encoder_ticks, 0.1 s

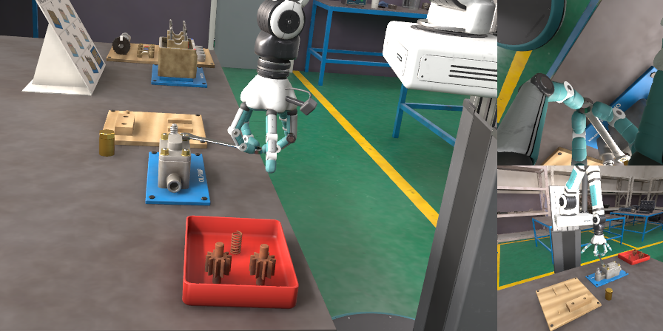R joints -23 31 135 -1 12 31, 393 141 76, 4 1 -100, 99 -11 4, 18, tips 0 -8 132, 112 -36 130, 14 18 133, -13 15 133, -112 -36 130. Torso joints 715. Camera 347 1198 441, 6 -94 -35, -99 -10 9
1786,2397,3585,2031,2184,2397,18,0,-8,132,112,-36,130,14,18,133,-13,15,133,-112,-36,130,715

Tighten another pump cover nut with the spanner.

1784,2392,3596,2028,2178,2401,3,0,5,119,112,-36,129,5,7,123,-3,5,123,-112,-36,129,715
